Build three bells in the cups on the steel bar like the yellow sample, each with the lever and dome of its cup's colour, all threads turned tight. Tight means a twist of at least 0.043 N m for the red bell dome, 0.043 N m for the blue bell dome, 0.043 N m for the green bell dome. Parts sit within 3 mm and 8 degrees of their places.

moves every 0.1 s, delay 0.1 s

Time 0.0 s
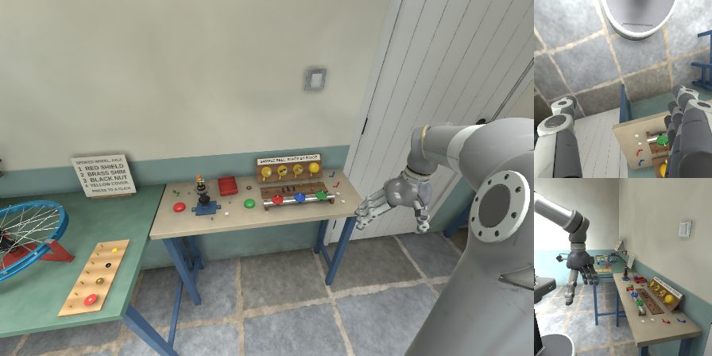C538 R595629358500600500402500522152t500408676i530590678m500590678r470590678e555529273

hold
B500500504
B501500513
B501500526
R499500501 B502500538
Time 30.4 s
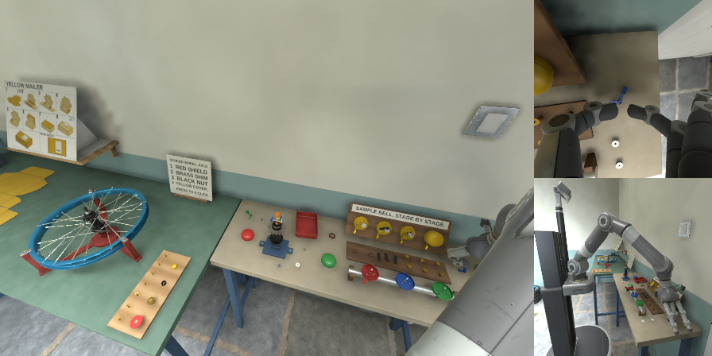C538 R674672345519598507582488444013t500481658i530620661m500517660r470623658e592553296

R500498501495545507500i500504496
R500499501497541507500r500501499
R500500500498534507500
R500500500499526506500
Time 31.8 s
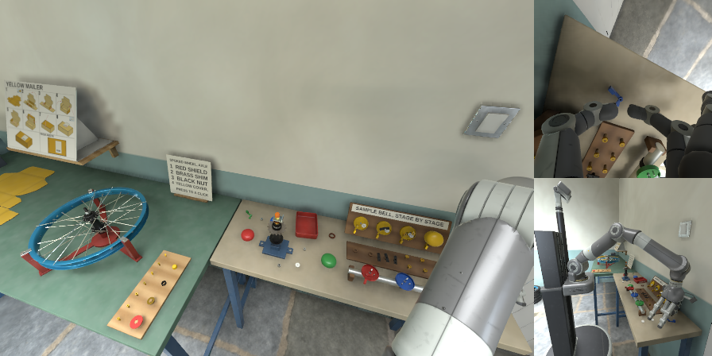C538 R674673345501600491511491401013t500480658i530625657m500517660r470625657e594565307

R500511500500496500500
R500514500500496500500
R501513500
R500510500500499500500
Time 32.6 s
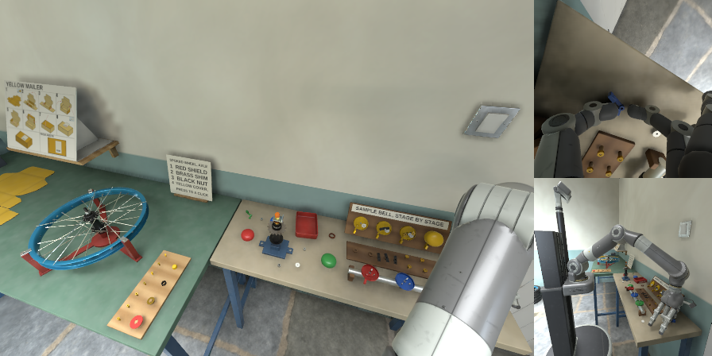C538 R674680345501600491517491402013t500480658i530625657m500517660r470625657e596567308

Rt500505500m500495500
hold
Rt500505500m500495500
Rt500504500m500495500
Rt500504500m500495500
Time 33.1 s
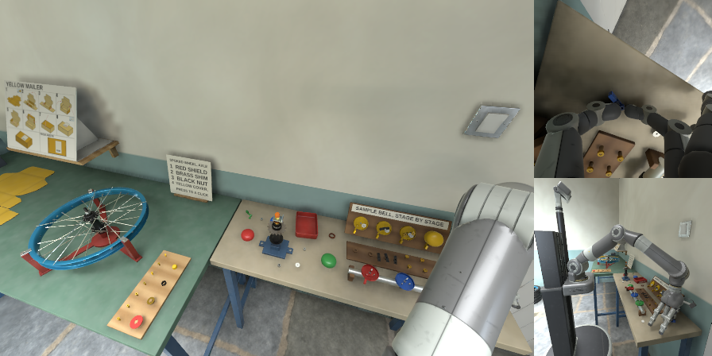C538 R674680345501600491517491402002t500486658i530625657m500511660r470625657e596567308

Rt500504500m500495500
R500496500t500500499i500499501m500497498r500499501
R499490500500499500500t500502497i500495505m500494495r500496504
R496482498500494500500t500504496i500493506m500492494r500493506
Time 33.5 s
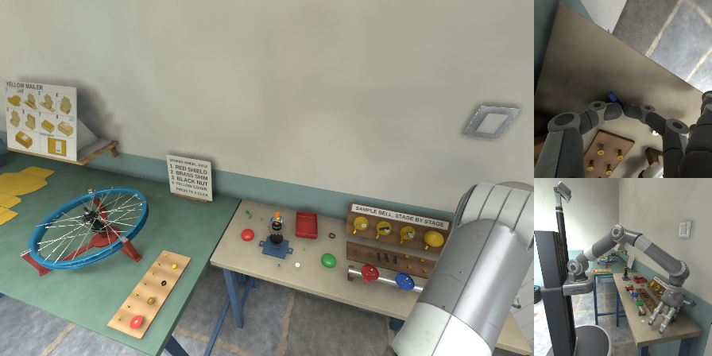C538 R674678345501600491517491402001t500485659i530624658m500510661r470624658e595566308

R489476495500486500500i500493506r500492506
R481474493500477500500t500506497i500492506m500492496r500492506
R474477491500467500500i500492506r500492506
R470481489500461501500i500492506r500492505
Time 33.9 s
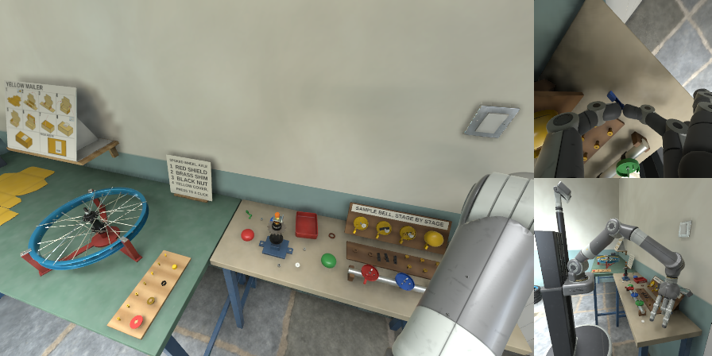C538 R668669343504600493543491410001t500485658i530615665m500510660r470615665e590558304

R468485488500458501500i500492505r500492505e484469469
R468488488500458501500i500492505r500492505
R468490489500458501500r500492505
R468493490500457501500i500494503r500492505
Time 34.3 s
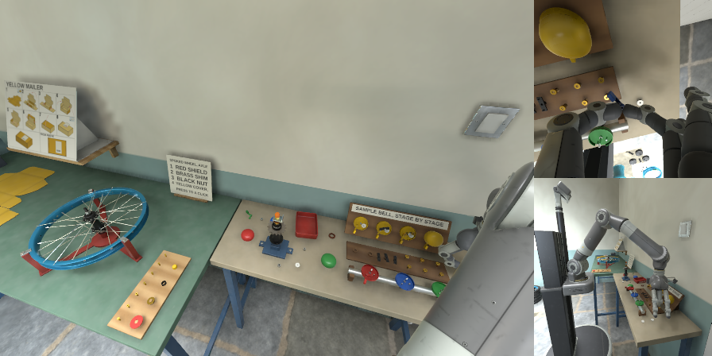C538 R654663338507600497588492454001t500486659i530605671m500510660r470605671e582545291

R468494490500456502500r500492504
R468494491499457502500i500496502
R469495492499457501500i500496502
R468497493500456501500
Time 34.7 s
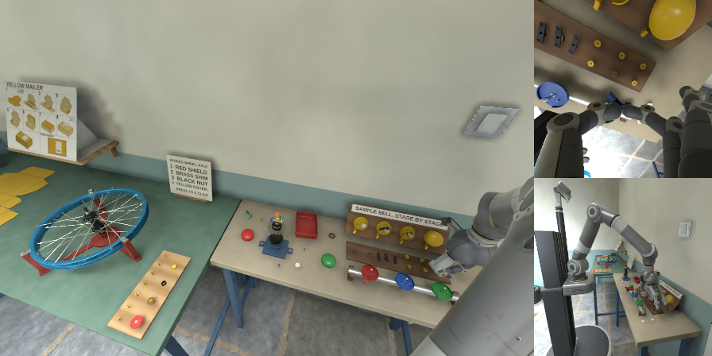C538 R640660334507600501598493519001t500486659i530600674m500510660r470596676e575537280

R469498494500455502500
R469498495499455502500i500498501r500498501
R469499496499456501500
R469500496499456501500
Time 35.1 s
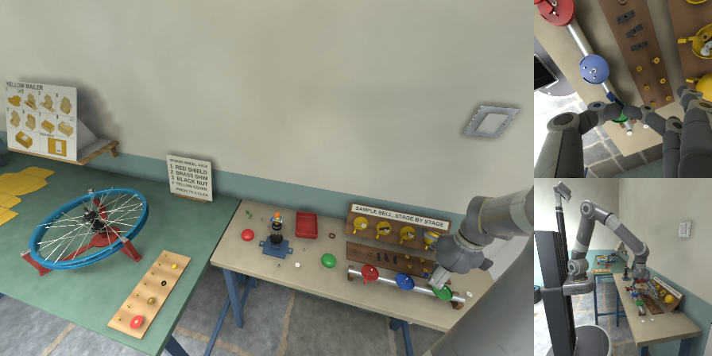C538 R626659332504600504564494577001t500486659i530597676m500510660r470595676e570532271

R470501496499455501500
R471503497499456500500
R473503498499459500500
R477504499499465501500
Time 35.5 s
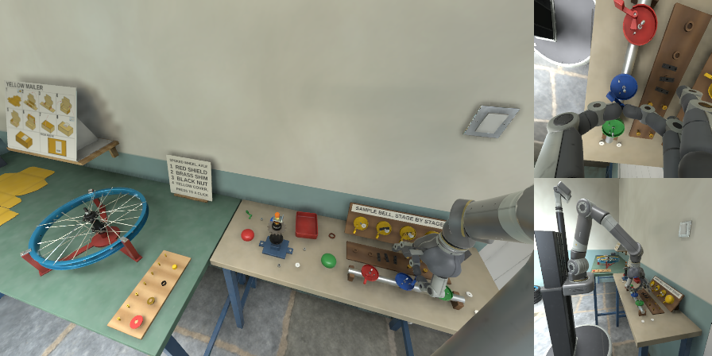C538 R611660330501600504495496600001t500486659i530596676m500510660r470594677e564529266

R482506500499473501500
R488508500499482500500
R494509500500491500500
R498508500
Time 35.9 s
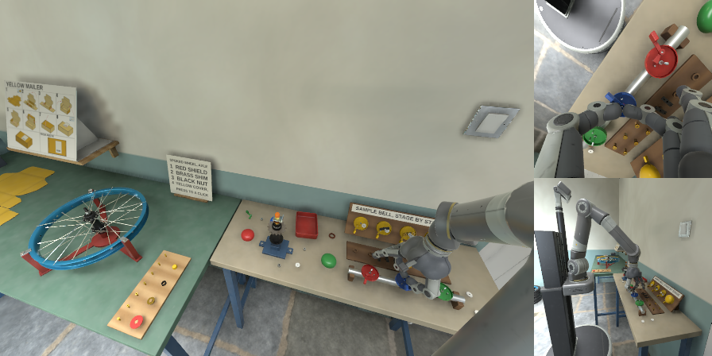C538 R606664330499600503466497594001t500486658i530596676m500510660r470594677e564530267

R500505500
R500502500500500500500
hold
hold
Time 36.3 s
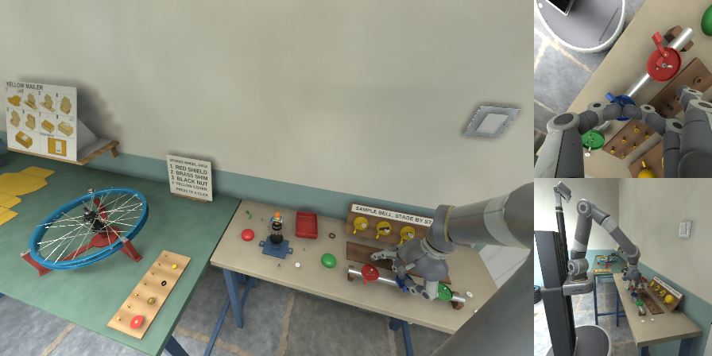C538 R606665330499600503465496594001t500486658i530596676m500510660r470594677e564530267

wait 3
R500501500499504501500
R501502500498508503500
R501503500498510503500
R501503500499509502500
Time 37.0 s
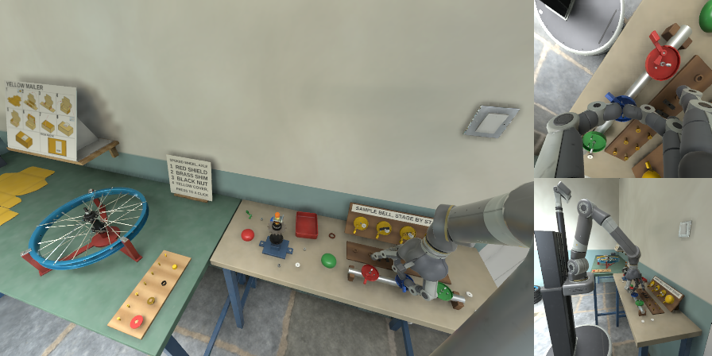C538 R606666330496600502473497596001t500486658i530596676m500510660r470594677e566531269

R501503500500506502500
R501504500500504501500
R501504500
R499503500
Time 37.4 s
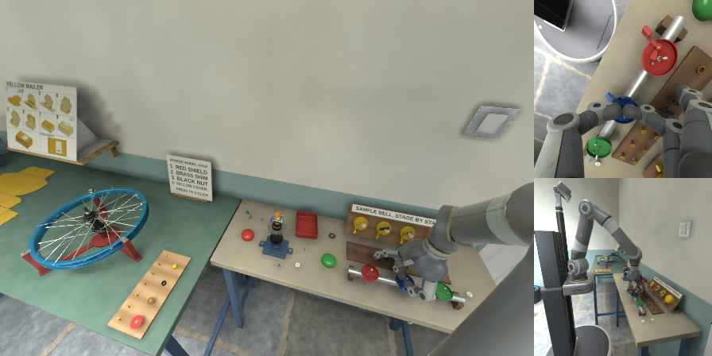C538 R606667330495600502481497598001t500486658i530596676m500510660r470594677e568531270

hold
hold
hold
hold
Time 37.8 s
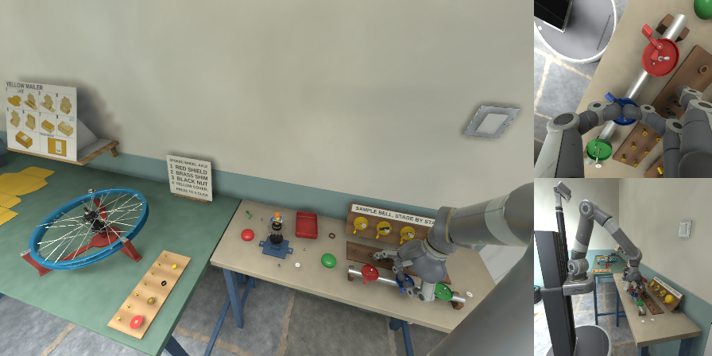C538 R606668330495600501481498598001t500486659i530596676m500510660r470594677e568531270

hold
R500502501500501500500
R500503501500502500500
hold
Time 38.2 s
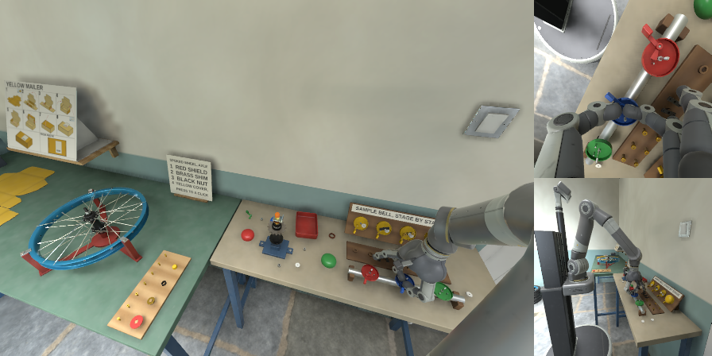C538 R606668330495600502482498598001t500486659i530596676m500510660r470594677e568531270

R500501501
hold
R501501501
hold
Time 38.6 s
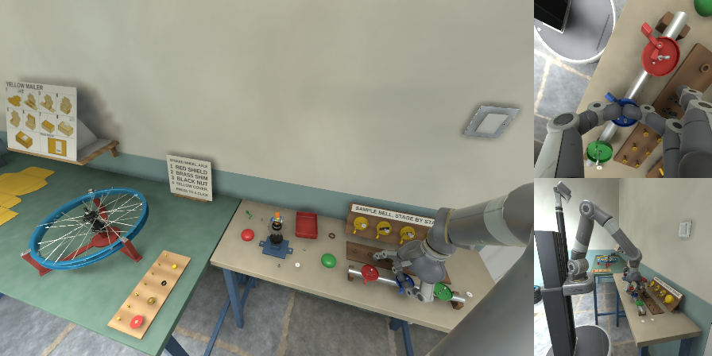C538 R606669330495600502483498599001t500486659i530596676m500510660r470594677e568532271

Rt500506496i500499500m500493497
R500500500
hold
Rt500505497i500499500m500495498
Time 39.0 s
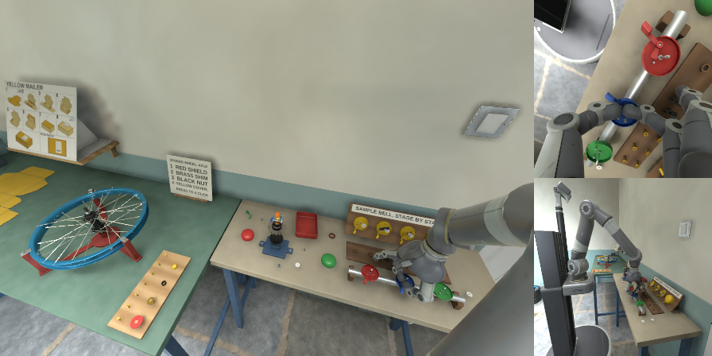C538 R606669330495600502483497599001t500486659i530595676m500510661r470594677e569532271

Rt500502499i500500501m500498499
R500498500t500499500i500501500m500501500
R500497500t500497500m500502500
R499496500t500496500m500504500
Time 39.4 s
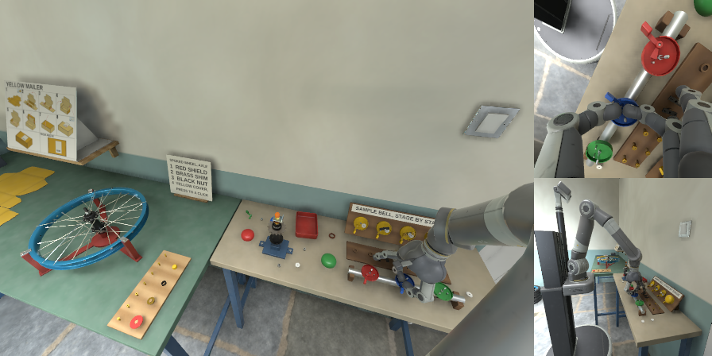C538 R606668330495600502483497599001t500485659i530596676m500510661r470594677e568532270

R499491501t500494500i500508496m500507500r500509496
R496485503t500497499i500516491r500517491
R486479510i500517490m500504499r500522486
R475477518i500515490r500519487
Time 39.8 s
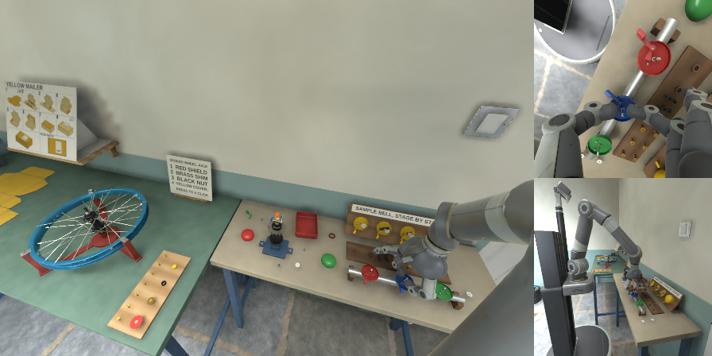C538 R603662332495600502483497599012t500481658i530609669m500517661r470610669e564530268

R463478526500496500500i500513490r500513490
R456481532500491500500i500510492r500507494
R452485534500487500500i500507494r500503497
R451489534500485500500r500505496
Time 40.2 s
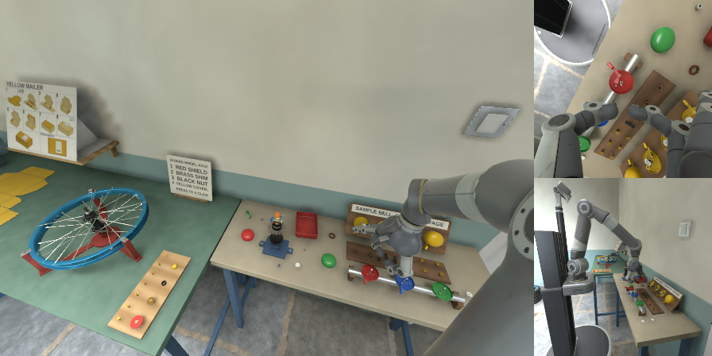C538 R585654345495600501471498596013t500481658i530623659m500517660r470620661e558529269

R452491534500483499500r500503497
R453493534501482499500i500501499r500504497
R452495533501481500500e504506517
R452496532501480500500
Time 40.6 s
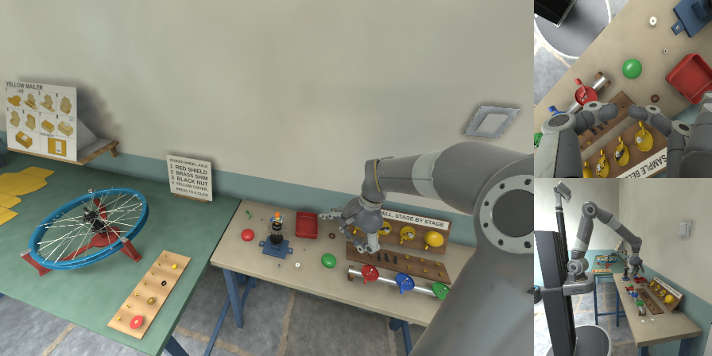C538 R567650358497600500450498587013t500480658i530624657m500517660r470625657e557530273

R454496532501479500500
R453497532501478500500
R453498532502477500500
R453499531502477500500
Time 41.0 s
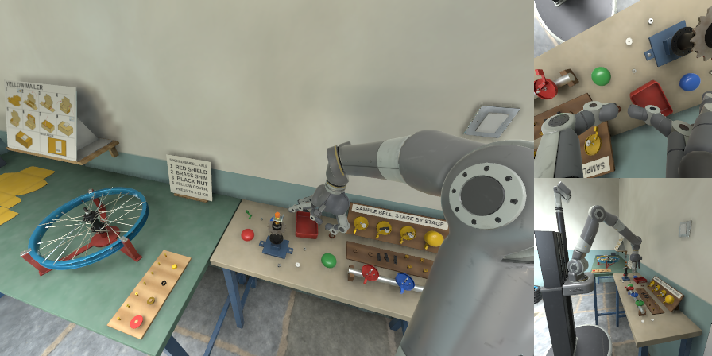C538 R543649374497600500422498562013t500480658i530624657m500517660r470624658e558535287

R453500530502477500500
R454502530502476500500
R454502530502475500500
R454503530502475500500
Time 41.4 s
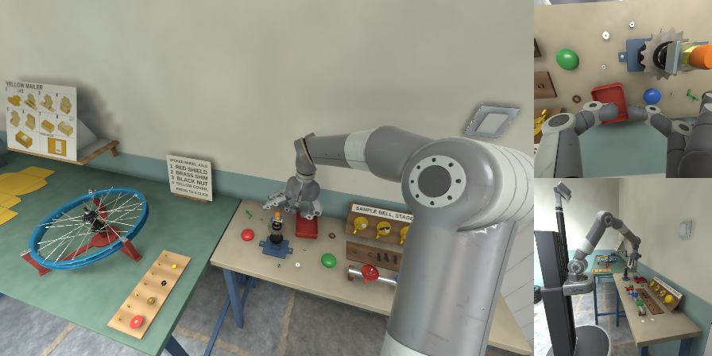C538 R523649388497600501404497529013t500480658i530625657m500517660r470624658e556542301

R454504529503475500500
R454506528503474500500
R454507527502474501500
R455509528502474501500
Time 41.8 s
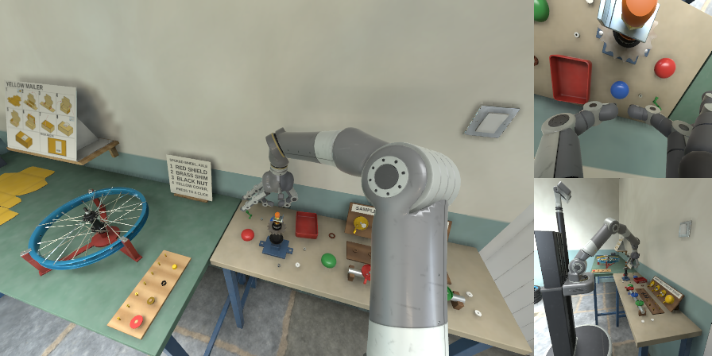C538 R505651399497600502400497495013t500480658i530625657m500517660r470624658e552550312

R456512527503474501500
R456515526503474501500
R459518524502476501500
R465522521502479501500
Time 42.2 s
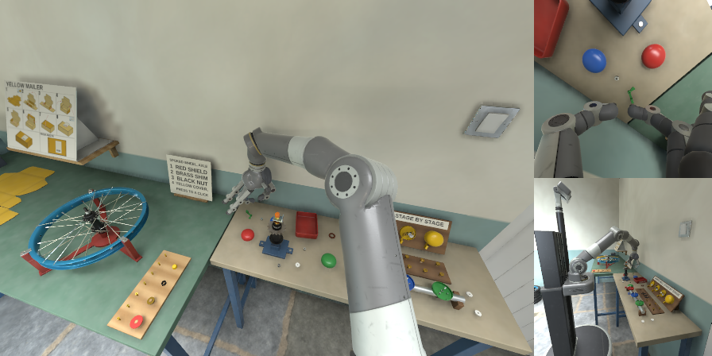C538 R485657411495600503410497456013t500480658i530625657m500517660r470624658e542564326

R475524515502485501500
R484524510501491501500
R492519505
R498514501
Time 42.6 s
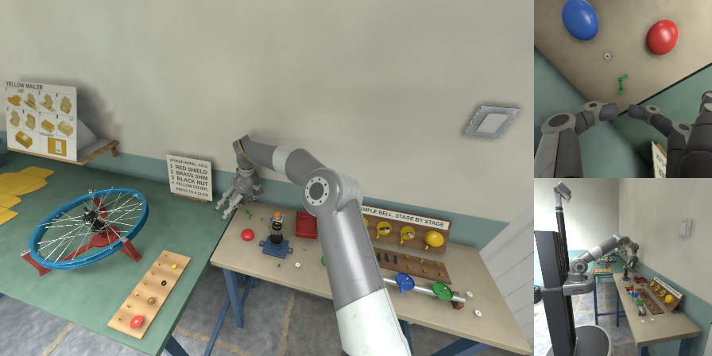C538 R475668417493600502421496439013t500480658i530625657m500517660r470624658e533578334

R500507499
R501503500
hold
hold
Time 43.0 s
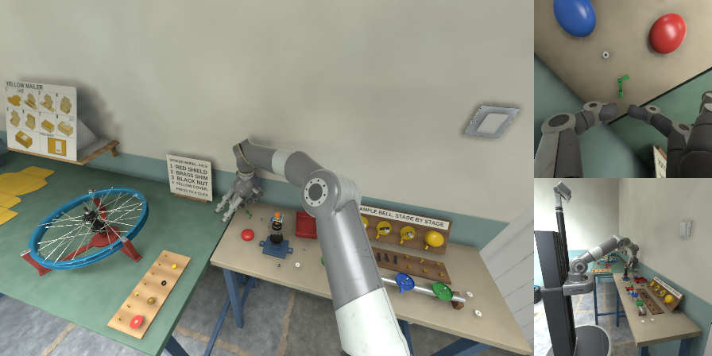C538 R475670417493600503421496439013t500480658i530625657m500517660r470624658e533579334

hold
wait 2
R501506499499501499500
R502513498497501497500
R501517499496501497500
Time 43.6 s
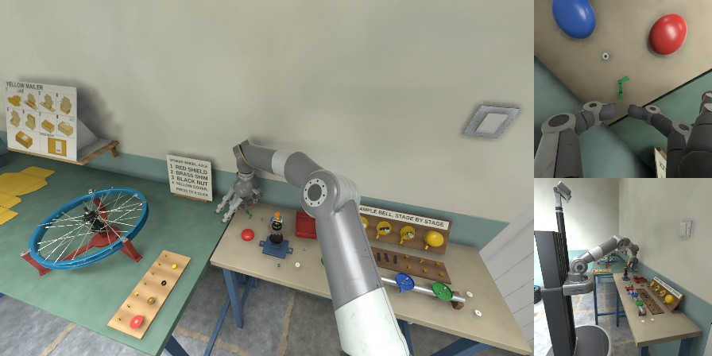C538 R476672416494600502420496440013t500480658i530625657m500517660r470624658e533579335

R501516499497501498500
R502512499
R501507500
R500504500500500499500
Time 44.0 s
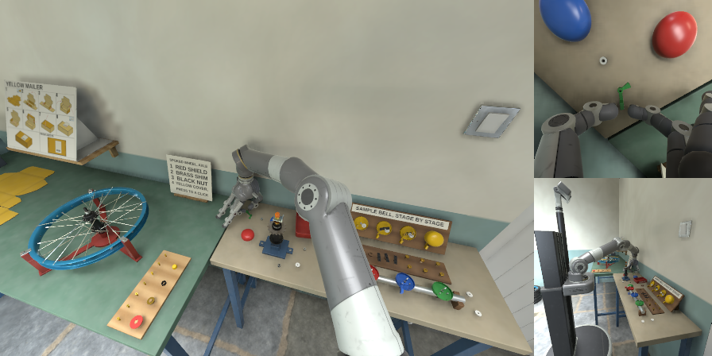C538 R476678416497600498419496441013t500480658i530625657m500517660r470624658e530584337

hold
R499500500500500500500
R500499500
hold
hold
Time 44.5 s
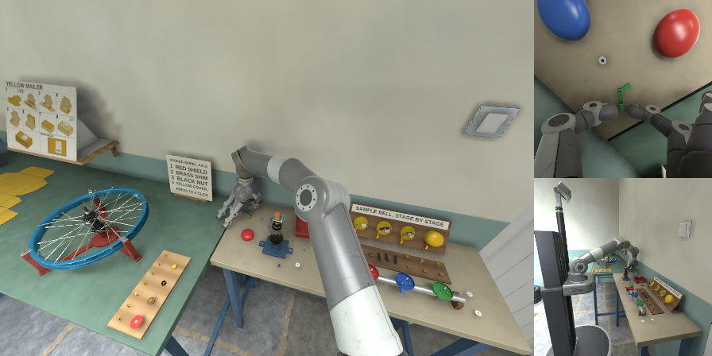C538 R476679416497600498419497441013t500480658i530625657m500517660r470624658e529585337

Rt500505500m500495500
hold
Rm500495500
Rt500504500m500495500
Rm500495500
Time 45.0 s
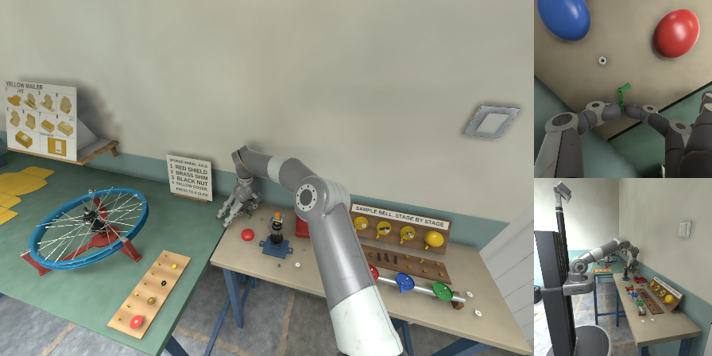C538 R476679416497600498419497441005t500485658i530625657m500513660r470624658e530585337

Rt500504500m500495500
Rt500504500
Rt500501499i500499501m500497498
Rt500502497i500495505m500494496r500498502
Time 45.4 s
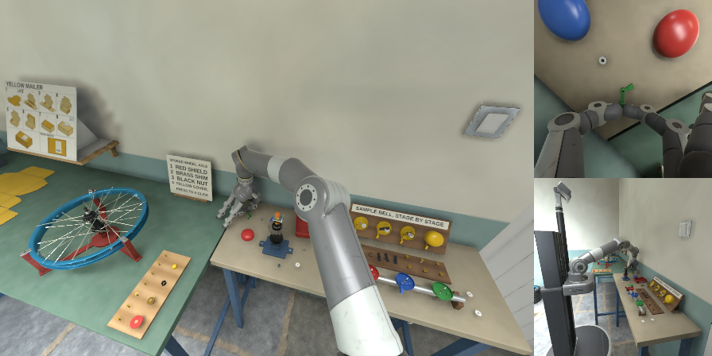C538 R476678416497600498419497441000t500487659i530625657m500510661r470624658e529585337

Rt500504496i500493506m500492494r500493506
R500496499t500504497i500493506m500492495r500490508
R501489499t500505497i500492506r500490507
R504479498500504500500i500492506m500492496r500492506e506490497
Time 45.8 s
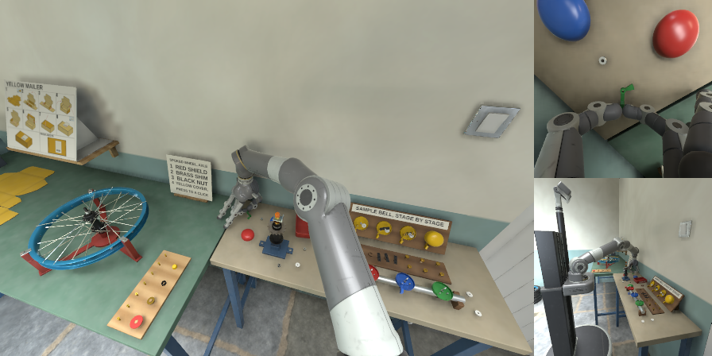C538 R476677416497600498419497441000t500486658i530617663m500509660r470616665e530584336

R509470494500510500500i500492506r500492505
R517466490500518500500i500492505r500492505
R526468484500526500500
R531473481500531500500i500497502r500494504
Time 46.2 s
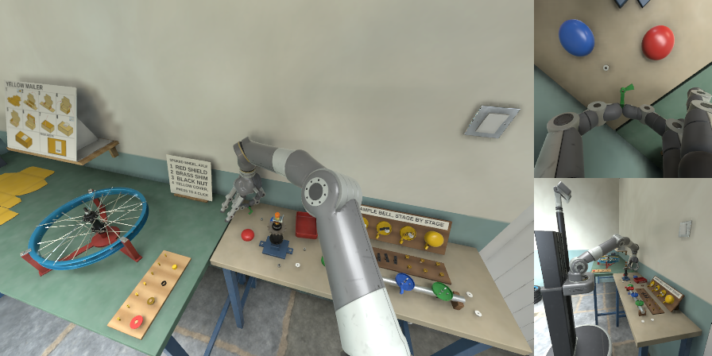C538 R480667413497600499411497454000t500486658i530609670m500509660r470607671e534576333

R534478479499534500500i500495503r500494503
R535482477499536500500
R535486477499536500500i500498501r500498501
R536487477499535500500i500499500r500497501
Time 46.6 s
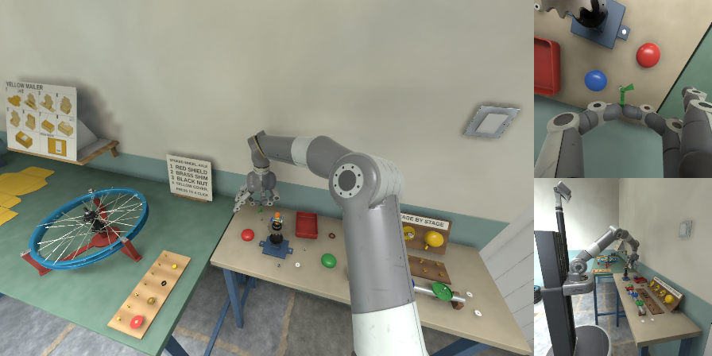C538 R494657404497600501400497503000t500486658i530603673m500509660r470599675e544559322

R537489477499535500500
R537491476499535500500i500498501
R537492475499534500500i500496502r500497501
R538493475499534499500
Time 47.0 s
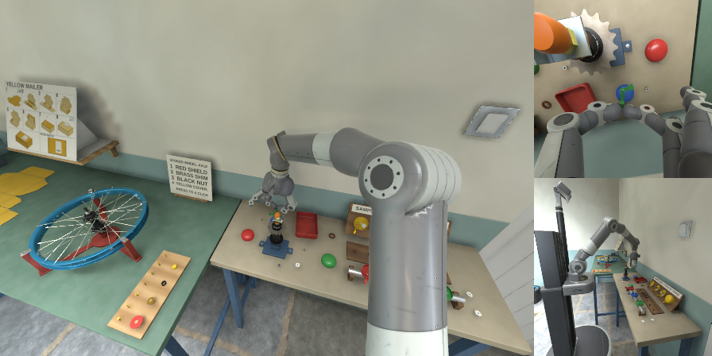C538 R512652393497600503420496560000t500486658i530601674m500509660r470596676e550544305

R539494476499534499500
R538495475499534500500
R539496475499533500500
R539497475499533500500i500498500
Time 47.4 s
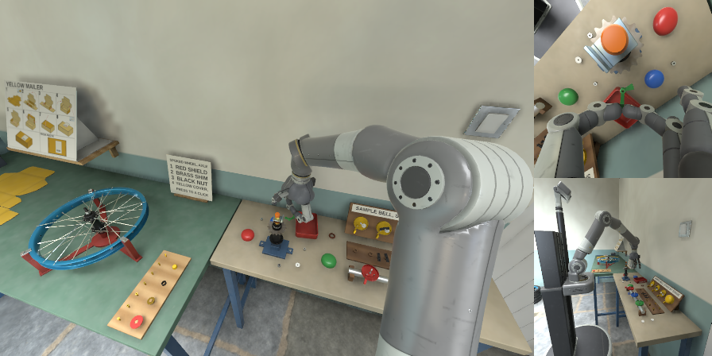C538 R529649382499600503461497592000t500486658i530598675m500509660r470594676e551536292

R539497474499532500500
R540498474499532500500i500498501
R540498474499532500500
R540499474499531499500
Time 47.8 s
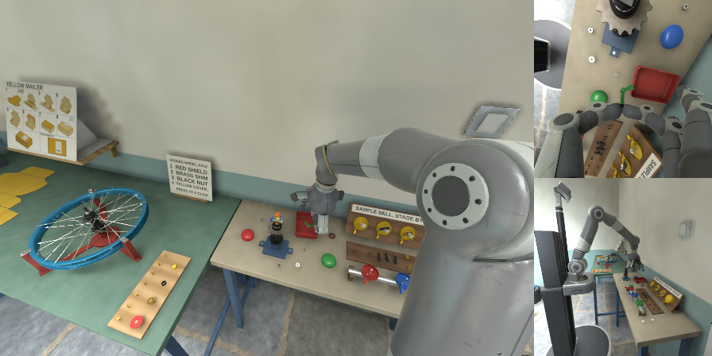C538 R545648372499600503503497600000t500486658i530596676m500509660r470594676e552532283

R540499473499531499500
R541500473499531500500
R541501473500530500500
R542501473500530500500
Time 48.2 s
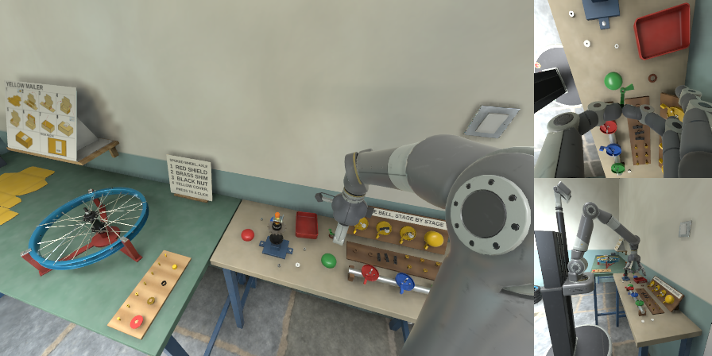C538 R565648358501600502555498584000t500486658i530595676m500509660r470594676e551529272

R541501473499530500500
R541502473499530500500
R541503473499530499500
R542503473499529499500
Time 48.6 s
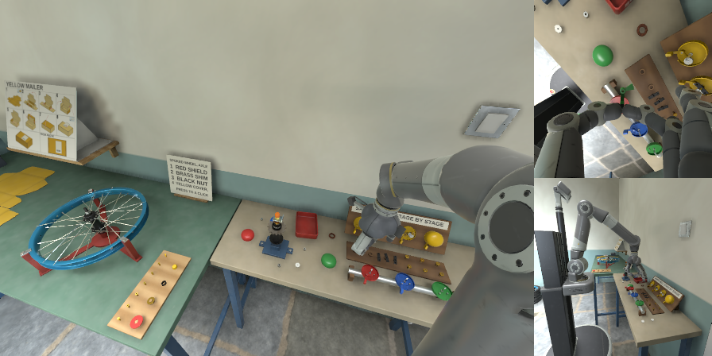C538 R580649348501600501583499555000t500486658i530595677m500509660r470594676e552528267

R542504473500529500500
R542505473500529500500
R542506472499529499500
R541507472499529500500
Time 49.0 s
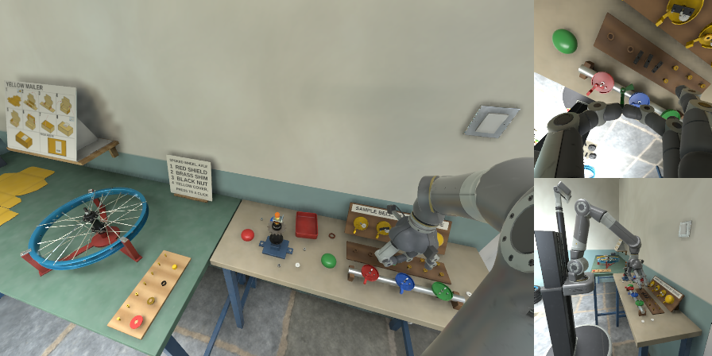C538 R599650336501600501599499513000t500486658i530595677m500509660r470594676e554528265

R542509472500528500500
R540510474500527499500
R537512476500525499500
R531514480500521499500
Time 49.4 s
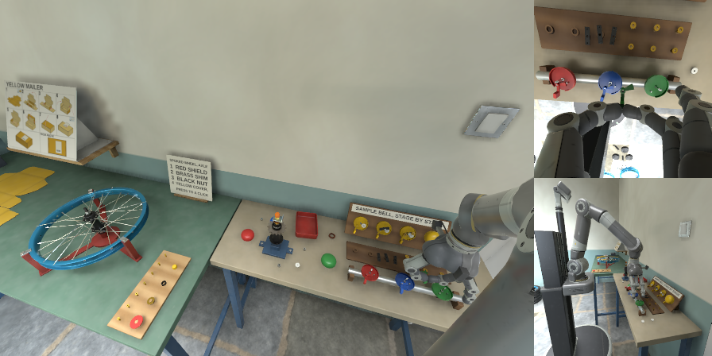C538 R619655322501600500594499465000t500486658i530595677m500509660r470594676e561529267

R524516485500515499500e516505506
R514515491499509500500
R506513496500504500500
R501509499500501499500
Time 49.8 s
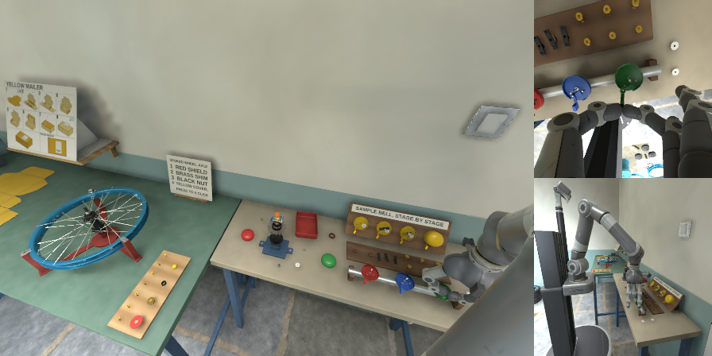C538 R628661316500600499585499447000t500486658i530595677m500509660r470594676e566531270

R499505499
hold
hold
hold
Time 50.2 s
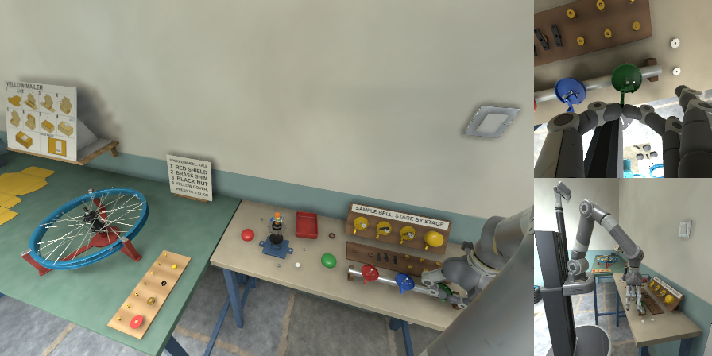C538 R628663316501600499585498447000t500486658i530595677m500509660r470594676e567531271

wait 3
R500503500501500502500
R500505500501500504500
R500505500
R499504500
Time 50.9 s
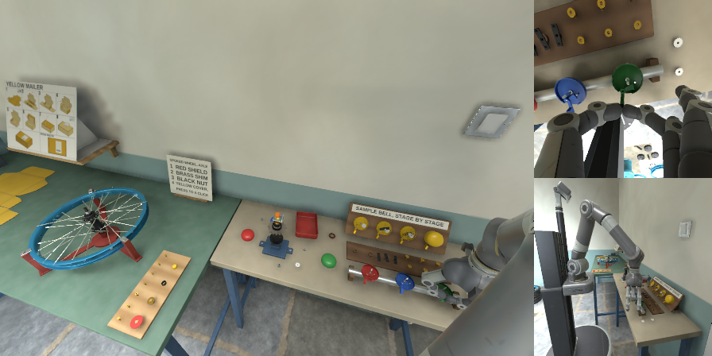C538 R628664316498600500585501447000t500486658i530595677m500509660r470594676e568532271

R499503500
R500502500
R500502500
hold
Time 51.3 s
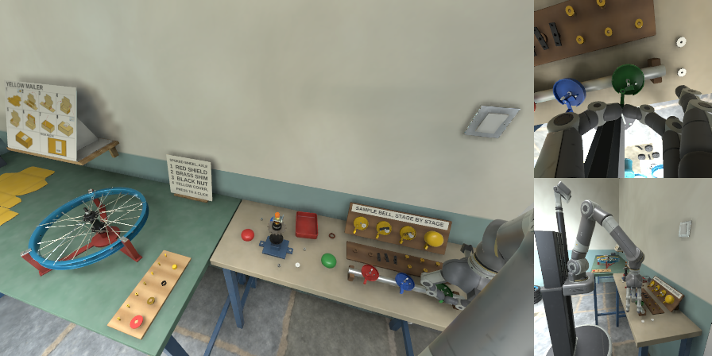C538 R628666316498600500585502447000t500486658i530595677m500509660r470594676e569532272

hold
hold
hold
R500502500
R500503500
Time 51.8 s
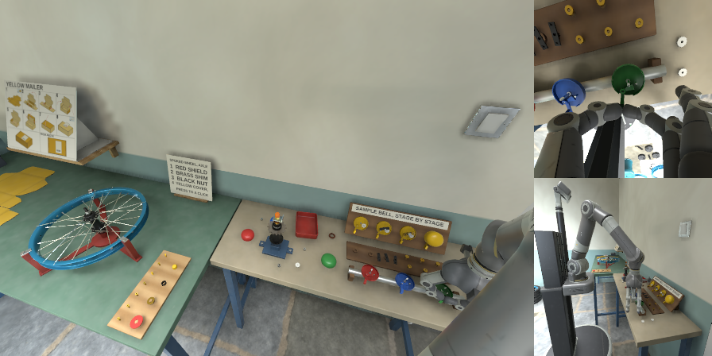C538 R628666316498600500585502447000t500486658i530595677m500509660r470594676e569532272

R500503500
R500502500
hold
hold
